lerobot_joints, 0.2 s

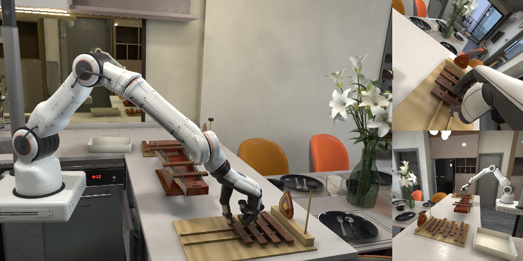R joints 25 37 88 36 35 -78, 745 -209 66, 3 0 -100, 99 17 3, 34, tips 21 39 177, 33 94 178, 9 94 178, -14 57 94, -31 56 85. Torso joints 585. Base. Camera 476 -1143 589, 12 96 -24, 99 -11 5
{"j1.pos": 24.7, "j2.pos": 36.6, "j3.pos": 87.5, "j4.pos": 35.6, "j5.pos": 34.9, "j6.pos": -77.6, "grip.pos": 25, "thumb_x.pos": 21.3, "thumb_y.pos": 38.5, "thumb_z.pos": 176.8, "index_x.pos": 33.5, "index_y.pos": 94.0, "index_z.pos": 178.2, "middle_x.pos": 9.4, "middle_y.pos": 94.4, "middle_z.pos": 178.2, "ring_x.pos": -13.8, "ring_y.pos": 56.7, "ring_z.pos": 93.6, "little_x.pos": -30.6, "little_y.pos": 55.6, "little_z.pos": 84.8, "t1.pos": 585.4, "forward.pos": 0.0, "left.pos": 0.0, "turn_left.pos": 0.0}

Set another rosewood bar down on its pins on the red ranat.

{"j1.pos": 24.6, "j2.pos": 36.5, "j3.pos": 87.7, "j4.pos": 35.7, "j5.pos": 34.7, "j6.pos": -77.4, "grip.pos": 25, "thumb_x.pos": 21.4, "thumb_y.pos": 38.4, "thumb_z.pos": 176.8, "index_x.pos": 33.4, "index_y.pos": 94.1, "index_z.pos": 178.1, "middle_x.pos": 9.3, "middle_y.pos": 94.4, "middle_z.pos": 178.1, "ring_x.pos": -13.8, "ring_y.pos": 56.7, "ring_z.pos": 93.5, "little_x.pos": -30.4, "little_y.pos": 55.6, "little_z.pos": 84.9, "t1.pos": 585.4, "forward.pos": 0.0, "left.pos": 0.0, "turn_left.pos": 0.0}
